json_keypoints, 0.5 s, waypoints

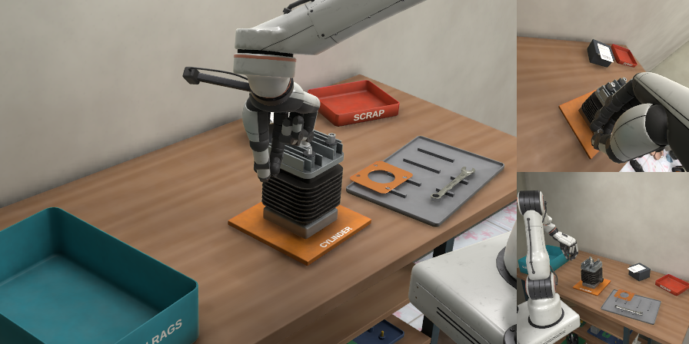R 423 315 204, 1 0 -100, 73 -68 0, 1, tips 21 55 176, 34 77 178, 8 78 177, -15 61 79, -31 60 72. Base. Camera -661 964 904, 75 -44 -49, -49 -87 2
{"arm": {"points": [421.8, 314.3, 323.6, 415.1, 322.0, 203.6, 430.4, 307.7, 203.6], "thumb": [20.8, 55.3, 176.1], "index": [33.5, 76.7, 178.2], "middle": [8.5, 78.2, 177.5], "ring": [-14.7, 61.1, 79.3], "little": [-31.3, 59.7, 72.2]}, "base": [0.0, 0.0, 0.000]}

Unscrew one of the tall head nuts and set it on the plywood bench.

{"arm": {"points": [424.3, 315.2, 199.5, 421.3, 325.7, 79.6, 427.6, 306.6, 79.5], "thumb": [22.4, 64.5, 173.2], "index": [32.1, 71.0, 176.2], "middle": [8.4, 74.1, 175.9], "ring": [-14.6, 61.0, 79.3], "little": [-30.7, 59.6, 72.2]}, "base": [-0.1, 0.0, 0.000]}
